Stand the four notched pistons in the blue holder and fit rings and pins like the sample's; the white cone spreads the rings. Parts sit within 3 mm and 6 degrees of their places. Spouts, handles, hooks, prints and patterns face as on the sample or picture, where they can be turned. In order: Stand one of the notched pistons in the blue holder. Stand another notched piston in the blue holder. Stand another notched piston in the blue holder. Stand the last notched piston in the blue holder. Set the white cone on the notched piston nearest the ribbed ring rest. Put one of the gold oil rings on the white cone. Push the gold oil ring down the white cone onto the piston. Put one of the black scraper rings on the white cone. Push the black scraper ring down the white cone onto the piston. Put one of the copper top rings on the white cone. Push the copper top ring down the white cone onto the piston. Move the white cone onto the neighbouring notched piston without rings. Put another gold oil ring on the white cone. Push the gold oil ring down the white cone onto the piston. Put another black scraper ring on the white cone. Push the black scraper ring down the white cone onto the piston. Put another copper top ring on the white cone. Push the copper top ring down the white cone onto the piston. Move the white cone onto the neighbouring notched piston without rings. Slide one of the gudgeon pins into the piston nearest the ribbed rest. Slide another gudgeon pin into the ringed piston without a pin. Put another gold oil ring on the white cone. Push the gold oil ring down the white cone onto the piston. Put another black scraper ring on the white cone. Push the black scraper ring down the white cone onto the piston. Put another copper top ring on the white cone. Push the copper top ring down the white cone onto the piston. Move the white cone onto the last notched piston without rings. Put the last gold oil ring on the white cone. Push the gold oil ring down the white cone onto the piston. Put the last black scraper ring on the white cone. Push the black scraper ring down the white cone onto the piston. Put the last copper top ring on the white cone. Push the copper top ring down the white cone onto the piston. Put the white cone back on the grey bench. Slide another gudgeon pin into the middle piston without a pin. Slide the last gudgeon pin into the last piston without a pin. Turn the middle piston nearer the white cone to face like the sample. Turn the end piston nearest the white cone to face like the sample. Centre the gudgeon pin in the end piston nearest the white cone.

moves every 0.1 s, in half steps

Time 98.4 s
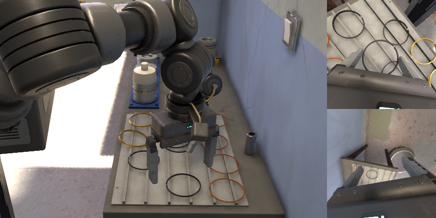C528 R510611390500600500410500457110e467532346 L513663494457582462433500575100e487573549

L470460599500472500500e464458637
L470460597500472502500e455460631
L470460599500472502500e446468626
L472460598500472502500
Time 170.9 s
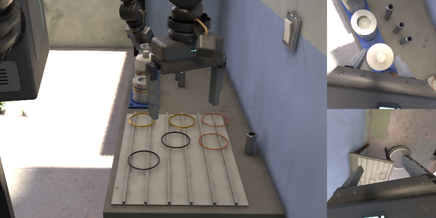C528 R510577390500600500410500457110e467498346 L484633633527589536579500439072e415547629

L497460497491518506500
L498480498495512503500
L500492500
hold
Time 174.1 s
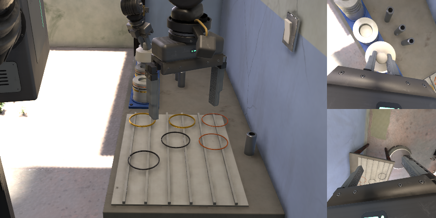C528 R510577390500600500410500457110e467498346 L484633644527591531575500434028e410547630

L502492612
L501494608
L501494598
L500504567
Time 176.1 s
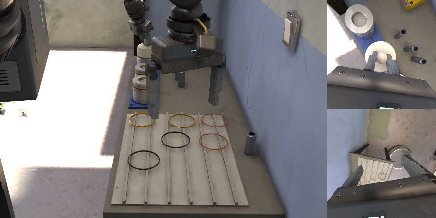C528 R510577390500600500410500457110e467498346 L484638669528591531575500434028e411549630

L500506498
hold
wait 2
L500502498500500500522
hold
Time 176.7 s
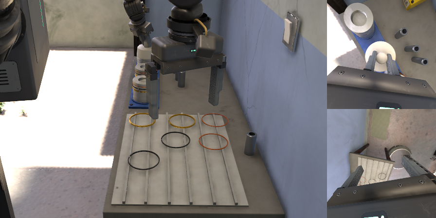C528 R510577390500600500410500457110e467498346 L484640669528591531575500434028e412550630

hold
hold
hold
L498500500
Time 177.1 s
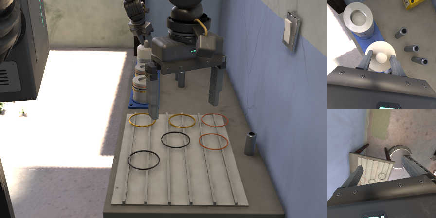C528 R510577390500600500410500457110e467498346 L484640669528591531575500434050e412550630

L498488500
L502466498
L510446479500502500500
L521434455500504500500
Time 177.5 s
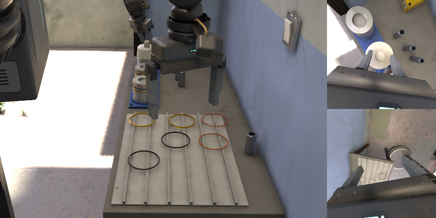C528 R510577390500600500410500457110e467498346 L485634668528591531575500433050e410548630

L536442429500508500500
L545466408500510500500
L549488397500512500500
L551496395500512500500e548484487
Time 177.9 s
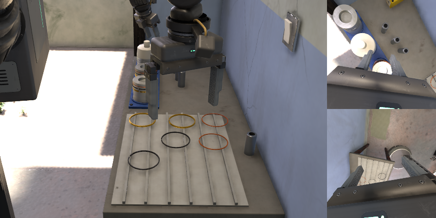C528 R510577390500600500410500457110e467498346 L494626650530591529570500428050e414545629

L551496395500512500500
L551494395500512500500
L548496393500512500500
L549496395500512500500
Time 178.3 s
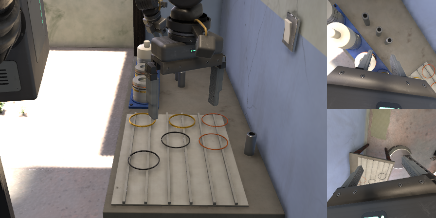C528 R510577390500600500410500457110e467498346 L505625627533590527563500423050e427542626

L549496395498512500500
L551494395498512500500e573484461
L551494395500512500500
L551494395500512500500
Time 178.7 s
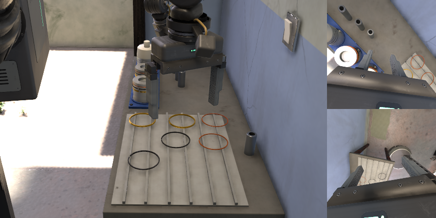C528 R510577390500600500410500457110e467498346 L516624605535591524556500417050e443539618

L549496395500512500500
L549496395500512500500
L549496395500514500500e572490435
L549494395498512500500
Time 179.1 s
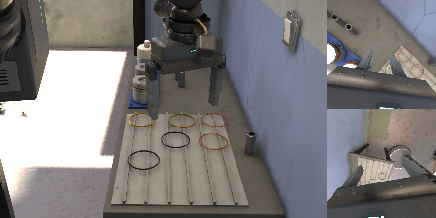C528 R510577390500600500410500457110e467498346 L525623585537591521550500413050e458538606

L549492397498512500500
L549494395500512500500
L549494395500512500500
L548496393500512500500
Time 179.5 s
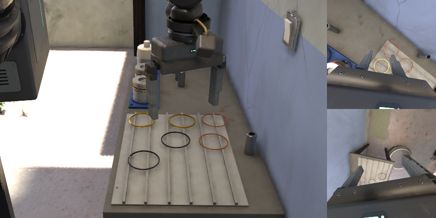C528 R510577390500600500410500457110e467498346 L537622561538591517541500409050e472538590

L548496393500512500500
L549496395500512500500e542494411
L548498400500512498500
L545504404500512498500
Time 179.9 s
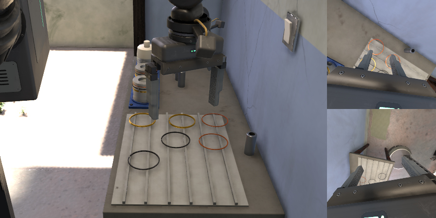C528 R510577390500600500410500457110e467498346 L548621539540591514533500405050e482538571

L533518427500508500500
L520528461500504500500
L505528487
L500516500
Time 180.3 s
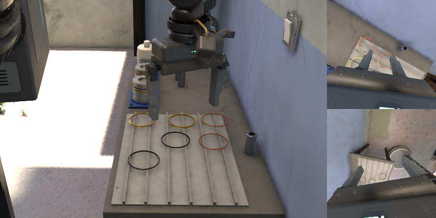C528 R510577390500600500410500457110e467498346 L553626528540591512529500404050e486542560

hold
hold
hold
B496500500
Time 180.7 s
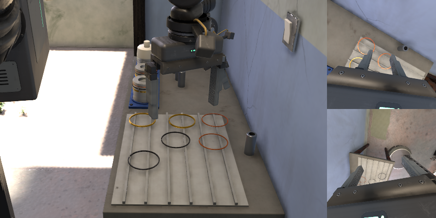C528 R510577390500600500410500457110e467498346 L553626528540591512529500404050e486542561

B485500500
B470500500
B457500500
B448500500
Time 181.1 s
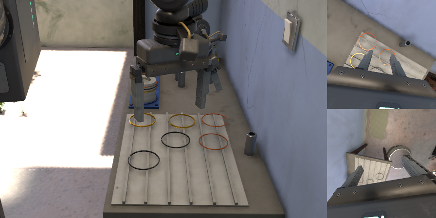C528 R501578388499600500410499457110e456498344 L544628527539591512529500404050e474542559

B443500500
B443500500
B449500500
B461500500
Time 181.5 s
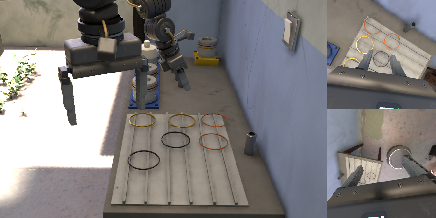C528 R474576383501600500410501457110e433498340 L518626522540591512529500404050e452542554

B474500500
B491500501
L506504501 B506500509
B519500525
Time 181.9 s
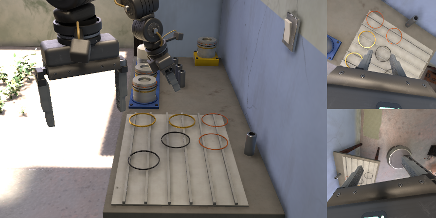C528 R469576383501600500410501456110e428498340 L512625522540591513530500405050e445542554

R511504506 L510508506 B530501542
B539502555
R506500511 L502504510 B546503564
L499502506 B550503568
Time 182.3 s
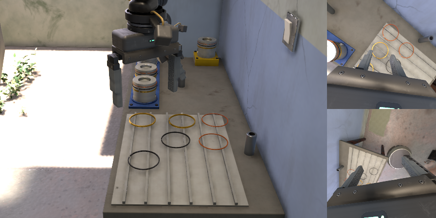C528 R497577407500600500418500443110e462498357 L517626551537591519544500410050e445542572

B551503570
L498500500 B548503566
B543503560
R494496499 L496496499 B535502549
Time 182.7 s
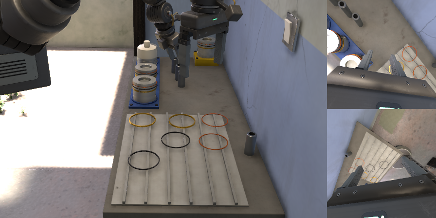C528 R525577444500600500431500428110e500498388 L516627589533591525561500421050e441542595

B525501534
R492496493 L496494493 B513501517
R493498487 L497494488 B504501501
B499501486
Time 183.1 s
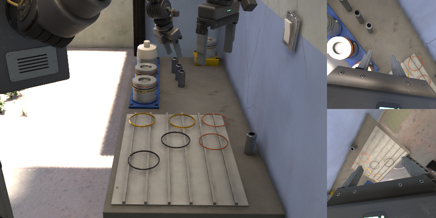C528 R532577457500600499436499423110e511498399 L515627601531591527566500425050e440542602

L498494492 B499501472
R499500496 L502498498 B500501460
L504502501 B500501448
L504502499500502500500 B500501438
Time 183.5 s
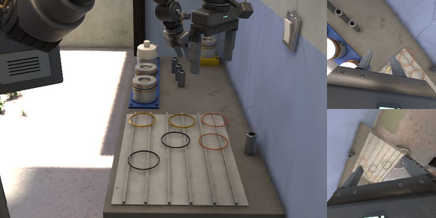C528 R528577440500600500428500431110e501498385 L527627585534591524557500418050e453542595

R499500496 B500501431
R496498493 B500501426
B500501424
L500500500 B500501424
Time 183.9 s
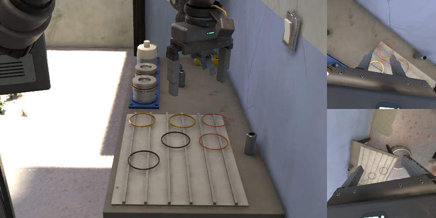C528 R516577410500600500414500448110e478498363 L546626552539591516537500407050e476542578

B501501427
B501501434
B501501440
L498498502 B500501451
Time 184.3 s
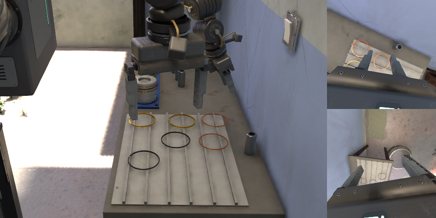C528 R500577386500600500406500466110e453498347 L558627519541591507518500402050e494542558

R498500502 B500501463
R501500504 B500501476
L499500506 B501501490
R504498507 L502502508
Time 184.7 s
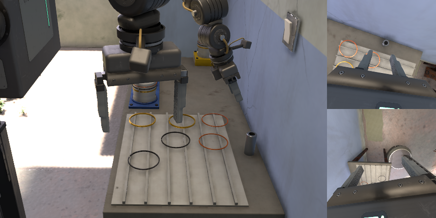C528 R492577377500600500403500474110e442498343 L560626505542591504510500400050e500542550

L501502506500498500500
hold
hold
hold
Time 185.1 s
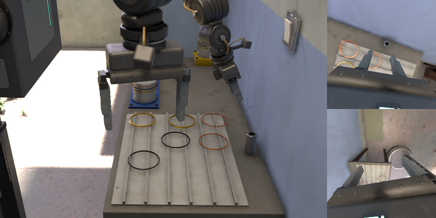C528 R493577378500600500403500474110e443498343 L561626506542591505511500401050e500542550

R500500498
hold
hold
hold
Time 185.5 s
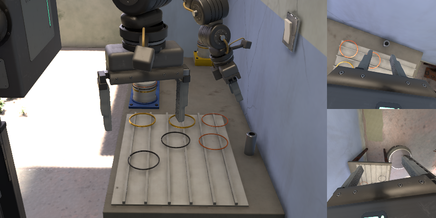C528 R493577378500600500403500474110e443498343 L561626506542591505511500401050e500542550

hold
L511514495501504496512 B500500500
L528534490500508492500
L546558484499514486500
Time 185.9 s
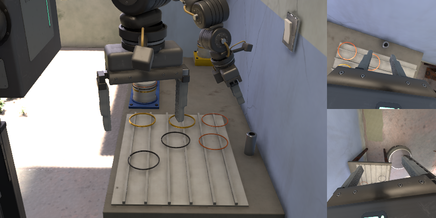C528 R492577378500600500403500474110e443498343 L563630505544590504508500400052e501545549

L559572481500518482500
L559584479500520480500
L551580483500516482500
L532566487499510488500
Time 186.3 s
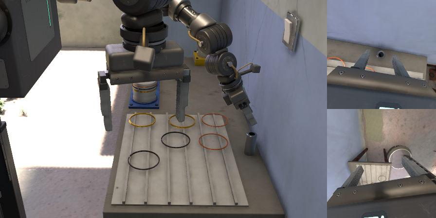C528 R493577378500600500403500474110e443498343 L574644502554584498497500400062e500559544

L515546495
L503524497
L500508500500502498500
hold
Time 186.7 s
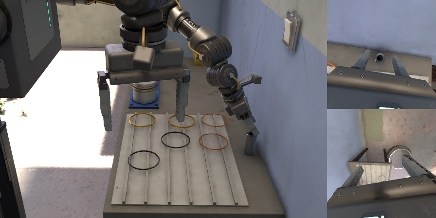C528 R493577378500600500403500474110e443498343 L577653500557582496493500400062e500564542

hold
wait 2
L500500502
hold
hold
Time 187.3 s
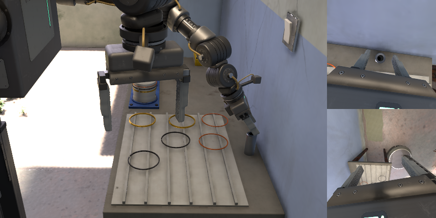C528 R493577378500600500403500474110e443498343 L577653501557582496493500400062e500564542

hold
L500514500500500500494
L500530498
L500540498
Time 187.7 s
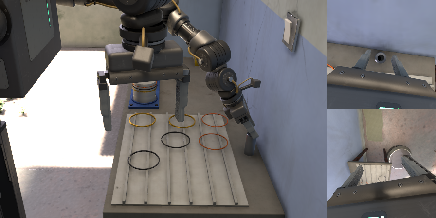C528 R493577378500600500403500474110e443498343 L577657500557582496493500400056e499567541

L500540500
L500536500
L500528498
L498514500
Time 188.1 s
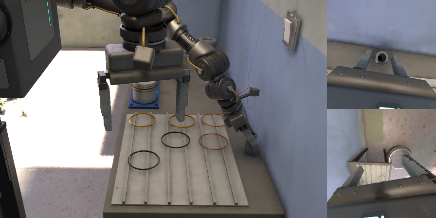C528 R493577378500600500403500474110e443498343 L577664500557582496493500400056e498573538

L498504500
hold
L500500500500500500462
hold
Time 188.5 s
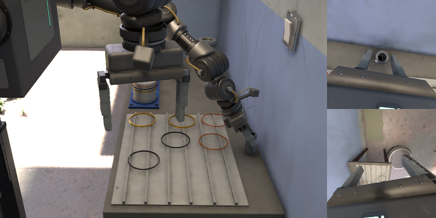C528 R493577378500600500403500474110e443498343 L577664500557582496493500400051e498573538

hold
hold
hold
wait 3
L498478502
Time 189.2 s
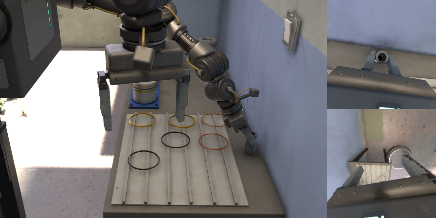C528 R493577378500600500403500474110e443498343 L577664500557582496493500400033e498573538

L496458509
L486440532
L471440555e512436581
L460456578
